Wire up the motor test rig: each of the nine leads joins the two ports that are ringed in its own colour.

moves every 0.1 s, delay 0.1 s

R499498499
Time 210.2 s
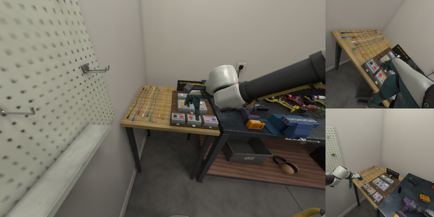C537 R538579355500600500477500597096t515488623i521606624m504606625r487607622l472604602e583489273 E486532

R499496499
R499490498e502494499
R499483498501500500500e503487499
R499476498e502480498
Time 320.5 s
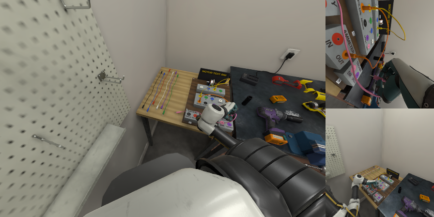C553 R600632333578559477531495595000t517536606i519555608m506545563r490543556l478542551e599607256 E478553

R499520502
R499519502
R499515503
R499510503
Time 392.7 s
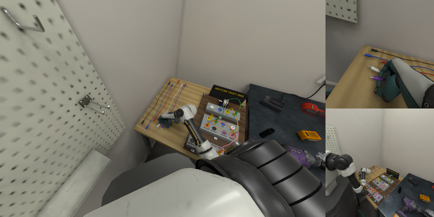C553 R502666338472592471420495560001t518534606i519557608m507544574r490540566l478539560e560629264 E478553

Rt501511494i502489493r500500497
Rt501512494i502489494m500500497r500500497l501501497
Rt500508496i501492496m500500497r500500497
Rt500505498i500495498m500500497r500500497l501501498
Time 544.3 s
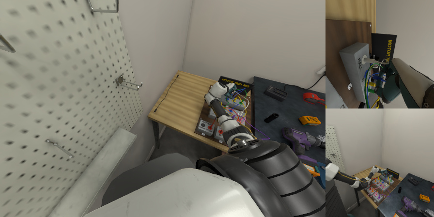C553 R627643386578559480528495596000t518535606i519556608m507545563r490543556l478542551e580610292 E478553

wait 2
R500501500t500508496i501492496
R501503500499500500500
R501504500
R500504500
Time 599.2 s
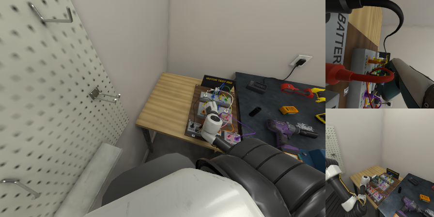C553 R585644355573558536464488593000t520541606i520549607m506545563r490543556l478541551e598608247 E478553

Rt501522484i504481484
Ri505481483
R495496500t501519485i504483485m500500501r500500501
R495498500t499508493i501495493m500498503r500500503l501498502
R495498499t498495499i499510499m500498508r501496506l501498506
R495499499t498489500i498515500m500498508r501496506l500499505
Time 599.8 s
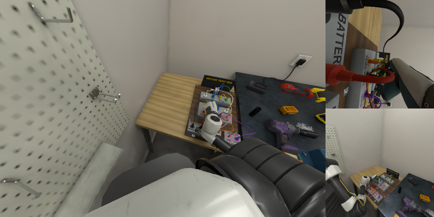C553 R585644355573558536464488593000t519541606i522552607m506543566r490542559l479540553e597608247 E478553

R493498497500498500500t499486501i496515501m500500507r500498506l500499503
R494497494500494500500i497509501m500501506l500500502
R496497491500490500500t500497500i499502500m500501503r500501503
R496497490500489500500i500499500l501500502
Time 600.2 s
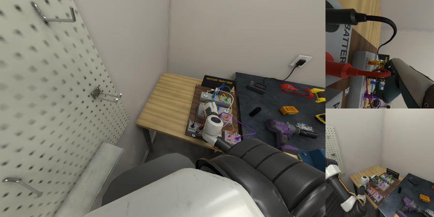C553 R584643353570558542457488589012t518528607i517566608m506543575r490540565l478539557e604602247 E478553

R493498491499489500500t500501500r500500501
R489500493499489500500t500501500l500500502
R486501493500489500500i500499500l500500501
R486502493500490500500
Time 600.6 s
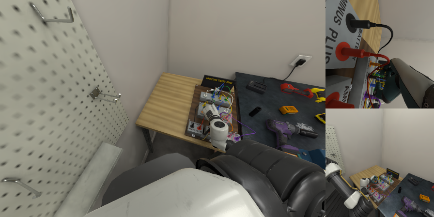C553 R580644350562558552443488581010t518529606i518565608m506543575r490540566l479539559e611590248 E478553

R488504495500491500500
R491507498500493500500
R493509500500494500500
R494509500499495500500
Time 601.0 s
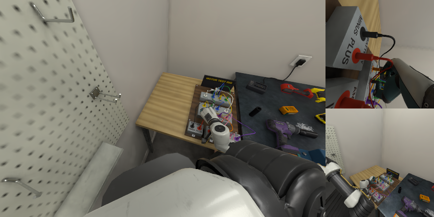C553 R576646349557558558435488575009t518529606i517565608m506543575r490540566l479539559e612588248 E478553

R495507501499496500500
hold
hold
R498499501
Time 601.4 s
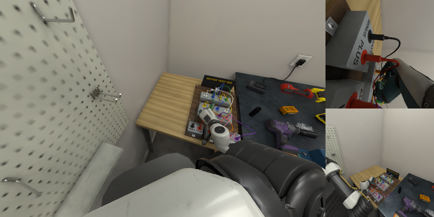C553 R575649349554559560432488573009t518529606i518564608m506543575r490540566l479539559e612590247 E478553

hold
hold
hold
hold
R496499503
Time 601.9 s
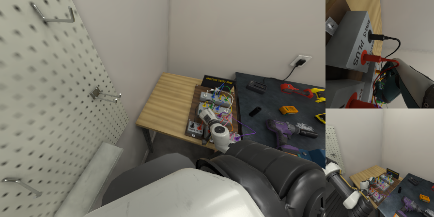C553 R575649349554559560432488573009t518529606i518564608m506543575r490540566l479539559e611590247 E478553

R494500505
R494501503
R496502501
hold
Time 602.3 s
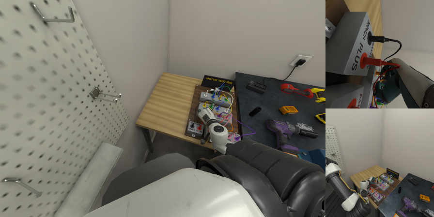C553 R574649350554559560432488573009t518529606i518564608m506543575r490540566l479539559e609594245 E478553

hold
hold
R495499499
R492499497
R490499496
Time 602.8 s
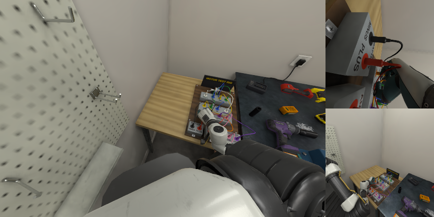C553 R573650350554559560432488573009t518529606i518564608m506543575r490540566l479539559e606597243 E478553

R491499495
R494499497
hold
hold
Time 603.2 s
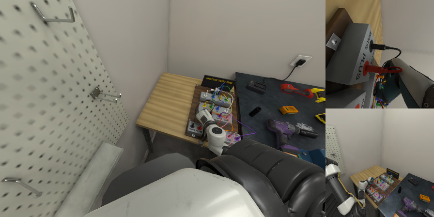C553 R571650348554559560432488573009t518529606i518564608m506543575r490540566l479539559e604599240 E478553

hold
R501495500
R503491499
R505489499500501499500
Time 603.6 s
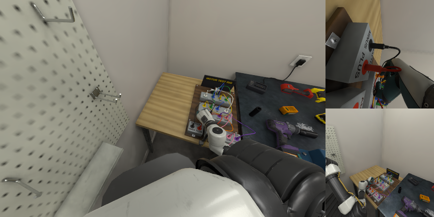C553 R572648348554559560432488573009t518529606i518564608m506543575r490540566l479539559e608596242 E478553

R506489500501502500500
R509490503501504500500
R512490506500507500500
R514489508500509499500
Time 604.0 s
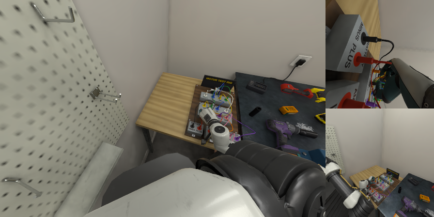C553 R576644349558558557437487576009t518529606i518564608m506543575r490540566l479539559e613587249 E478553

R514491508500508499500
R511496509500505500500
R507500511500503500500
R505502512
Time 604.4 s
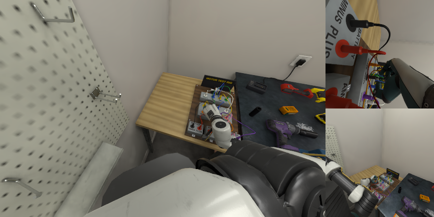C553 R582642352562558552443488581009t518529606i518564608m506543575r490540566l479539559e615584254 E478553

R504504511
R502506508500501500500
R500507505
R498508503
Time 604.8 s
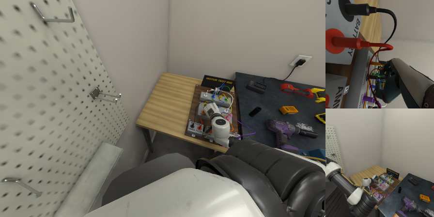C553 R584645355563558551444487582009t518529606i518564608m506543575r490540566l479539559e612590252 E478553

R498507502
R498505501
hold
R499500501m500500499
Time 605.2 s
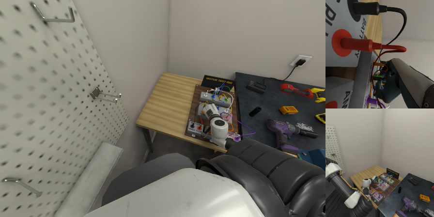C553 R583647356563558551444487582009t518529606i518564608m506543575r490540566l479539559e609595249 E478553

hold
Rm499500500
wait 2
R500501501
R501504502
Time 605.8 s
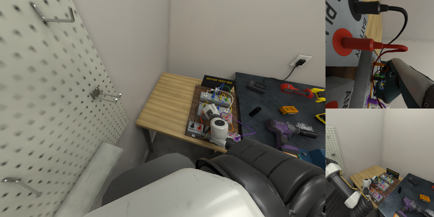C553 R584648356563558552444487582009t518529606i518564608m506543574r490540566l479539559e609594250 E478553

Rm501501500
hold
R499500501
Rm500500501
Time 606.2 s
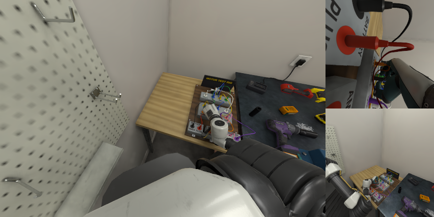C553 R584649356563558552444487582010t518529606i518565608m507544574r490540566l479539559e609595249 E478553

Rt500505500i501495500
hold
Ri501495500
Rt500501500i500495500
Rt500497500i500495500
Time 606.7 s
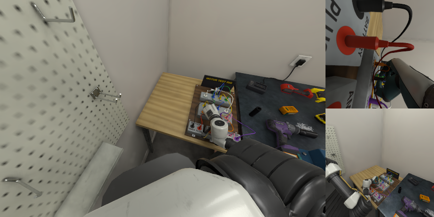C553 R584649356563558552444487582003t518533607i518560608m506544574r490540566l479539559e609595249 E478553

Ri501494500
Rt500502499i500497498
Rt501512495i502490494m500500498r500501498l500500498
Rt502521488i504483487m500500497r500500497
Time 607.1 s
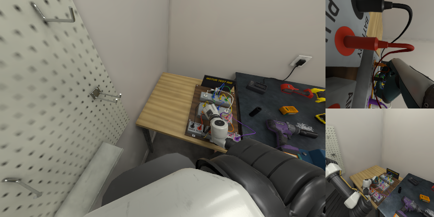C553 R584649356563559551444487582001t518533606i519556607m507544574r490540566l479539559e609595249 E478553

Rt503525484i505478484m500500497r500500497l501500497
Rm500500497r500500497
Rm500500497r500500497l501501498
Rt504525483i506477483m500500497r500500497l501501498
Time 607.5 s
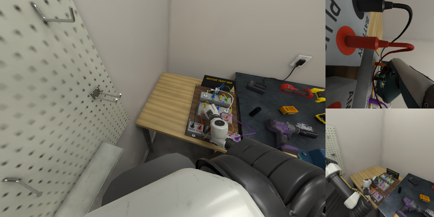C553 R584649356563559551444488582000t517535606i519556608m507544570r490540562l479539556e609595249 E478553

Rm500500497r500500497l500500498
Rt504525482i506477482m500500497r500500497l500500498
hold
Rm500500497r500501498l500501498
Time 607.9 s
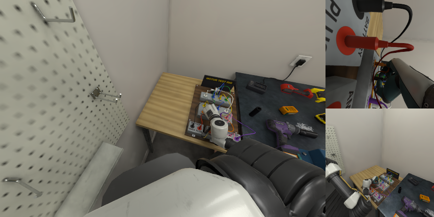C553 R584649356563559551444488582000t517535606i519555608m507544566r490540559l479540554e609596249 E478553

hold
R500503500502499501500
R500507499503497502500t504526482i506476482m500501498r499501499l500501499
R500509499503495502500
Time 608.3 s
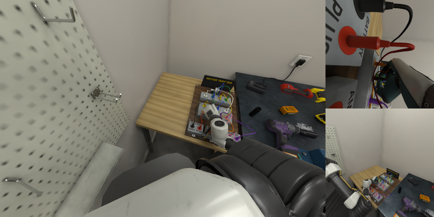C553 R584649356561558554443485581000t516536606i519556608m507544564r490541557l479541552e609595250 E478553

R500510498502493502500
R501509498501492501500r500501499
R501509498500492500500
hold
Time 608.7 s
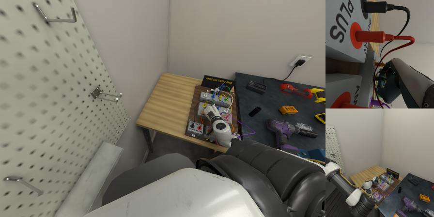C553 R584650357555558560438481576000t514536606i519556608m507545562r490542556l478542551e614587254 E478553

R500508498500496498500
R500508498
hold
hold
hold
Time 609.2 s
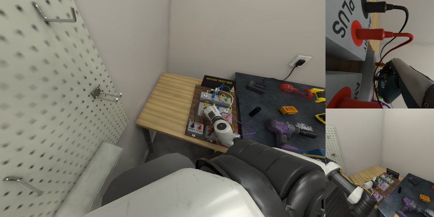C553 R584650357554559560437481575000t514536606i519556607m507545562r490542556l478542551e615586255 E478553

hold
R500508498500499498500
R499509498500501498500
R499509498501506497500
R499509498501510497500
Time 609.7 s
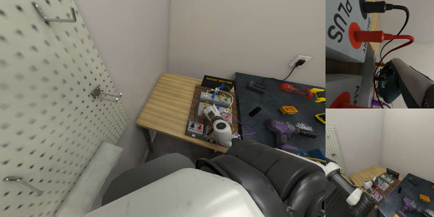C553 R584650357556559558440481578000t513536606i519556608m507545562r490542556l478542551e613588253 E478553

R499509498500512498500
R499509499499511498500
R499509500499508497500
R500509500499504497500
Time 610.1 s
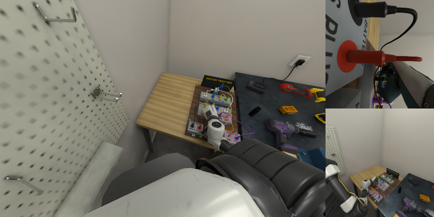C553 R584650356565559548454480586000t513537606i518556608m507545562r490542556l478542551e603603247 E478553

R500509499499502498500
hold
hold
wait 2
R500509499498498498500
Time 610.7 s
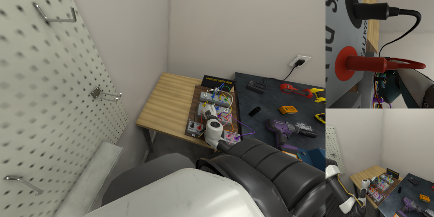C553 R584650356566558547455480587000t513537606i518556608m507545562r490542556l478542551e600606246 E478553

R500510499498496498500
R500510499498492498500
R500510499499488497500
R500510499499486497500
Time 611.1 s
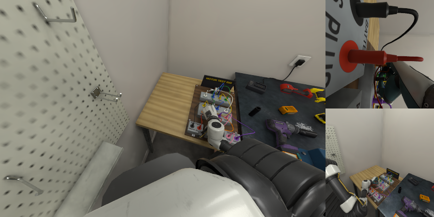C553 R583650357562559552448480583000t512537606i518556608m507545562r490542556l478542551e606598249 E478553

R500510498498486497500
R500510498498490497500
R499510499498494497500
R499510498499496496500
